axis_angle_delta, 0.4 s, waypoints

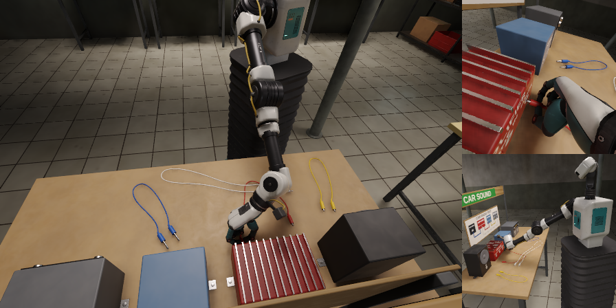R 571 -558 23, 39 -18 -90, -41 -91 0, 1, tips 17 35 106, 21 55 107, 6 45 62, -10 43 55, -22 42 50. Base. Camera 752 -739 716, -56 38 -74, 53 85 3

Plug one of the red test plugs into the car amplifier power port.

position: 0.2 0.0 0.2; rotation: -0.05 -0.96 0.26 0.1; gripper: 0.0; thumb: 0.4 1.6 -0.9; index: 0.1 -1.5 -1.0; middle: 0.0 0.0 0.1; ring: 0.0 0.0 0.1; little: 0.0 0.0 0.1
